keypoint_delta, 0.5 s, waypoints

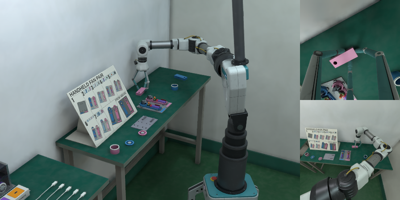R -52 1080 2365, 0 100 0, 99 0 12, 39, tips 0 -26 199, 22 13 199, -22 13 199. Base. Camera 1097, 0 44 90, 100 0 0

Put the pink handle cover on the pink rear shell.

R523453466516499513486499485t500509498i487493496m514492496 B500500500
